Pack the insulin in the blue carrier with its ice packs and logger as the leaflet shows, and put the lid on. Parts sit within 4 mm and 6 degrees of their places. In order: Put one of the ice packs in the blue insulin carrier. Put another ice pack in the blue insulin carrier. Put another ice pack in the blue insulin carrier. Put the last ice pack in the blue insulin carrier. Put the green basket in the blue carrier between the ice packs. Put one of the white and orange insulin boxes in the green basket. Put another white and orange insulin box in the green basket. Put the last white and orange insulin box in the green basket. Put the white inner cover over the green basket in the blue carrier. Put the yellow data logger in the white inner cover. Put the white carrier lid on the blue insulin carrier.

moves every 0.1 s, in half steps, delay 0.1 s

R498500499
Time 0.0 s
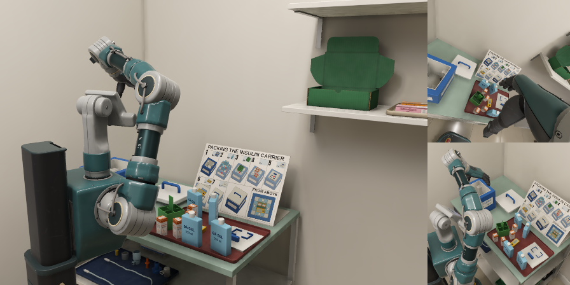C513 R424548591500600500574500568096t515488623i521606624m504606625r487607622l472604602e459527516

Rm500498500
Ri498500500m500481499r500489501l500498501
R497500497i496500500m500456485r500458494l502476507
Ri495500500m502445462r502437467l506446496
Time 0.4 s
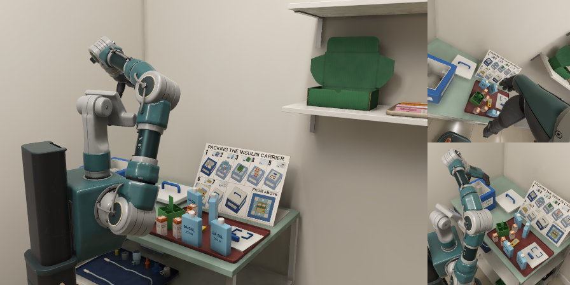C513 R424548591500600500574500568096t515488623i520606624m504594625r487600622l472602603e459527516

Rm502458456r503449447l507439468
Ri498500500m502482469r502476456l505461455
Rr501496479l501489465
Rm500499494l500501483
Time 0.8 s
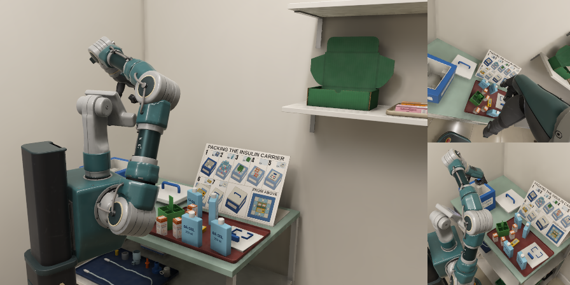C513 R424548591500600500574500568071t515488623i516604624m506544580r490540572l479538570e459527516

Rm500500495r500500498
R498494499r500501496l501500497
R498482499e500482500
R496464499r500500498e500464500
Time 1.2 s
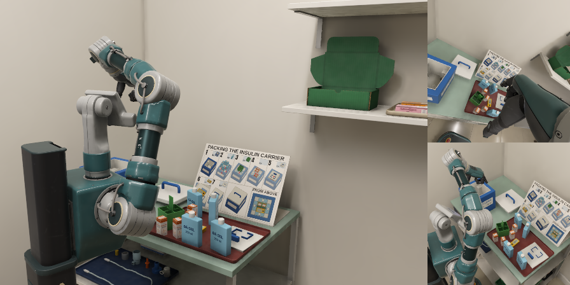C513 R424548591499600500574501568072t515488623i516605624m506544574r490540568l479539560e459527516

R497450497r500500499e498454499
R497448497e496456501
R498452499e497458501
R498454499e499458502
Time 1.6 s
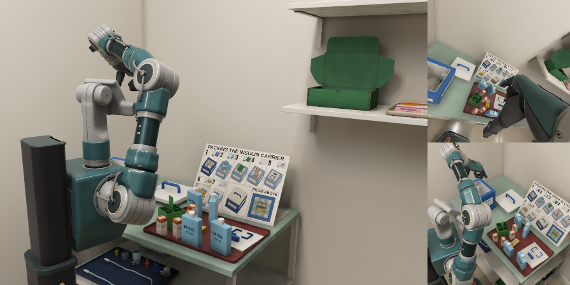C513 R424538591500600500574500568072t515488623i516605624m506544574r490540566l479539560e459519516

R498458499e500458500
R497462497e503458499
R497474497e507458498
hold
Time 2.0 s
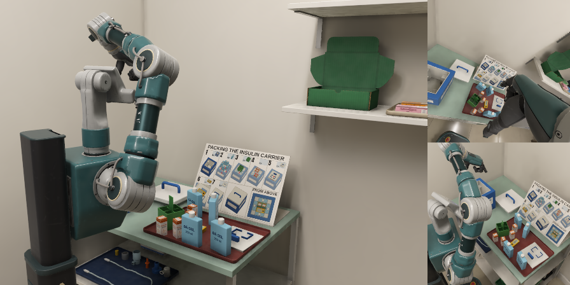C513 R424530591500600500574500568072t515488623i516605624m506544574r490540566l479539560e459510516

R498496499
hold
hold
R497500497
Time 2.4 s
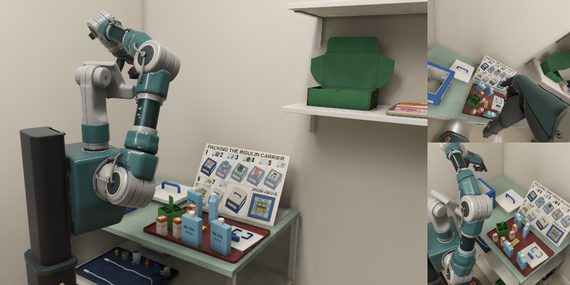C513 R424528591500600500574501568072t515488623i516605624m506544574r490540566l479539560e459507516

B500501501
B500509506
B500522514
B500537523
